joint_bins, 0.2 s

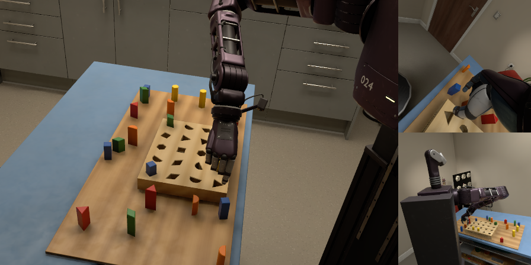R joints 80 62 -119 129 48 -29 18, 345 -118 100, 0 -1 -100, 43 90 -1, 22, tips 12 15 105, 13 63 105, 5 36 62, -8 34 55, -18 33 50. Torso joints 775. Base. Camera 676 475 675, -33 -75 -58, -93 35 8

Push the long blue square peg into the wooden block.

138 99 115 109 165 144 85 69 128 128 128 128 128 128 128 128 128 128 128 128 128 128 128 128 128 128 128
